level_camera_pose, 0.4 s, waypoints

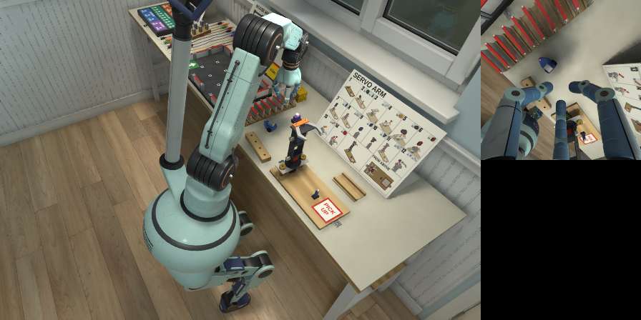R 192 810 1044, -1 100 2, 84 2 -54, 30, tips 0 -23 147, 20 11 147, -20 12 147. Base. Camera 1734, 1 75 66, 100 -2 0
R548703511499600502584502446030t500500500i500500500m500500500 B500500500

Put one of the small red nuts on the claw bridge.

R548703511499600502584502446031 B497518500
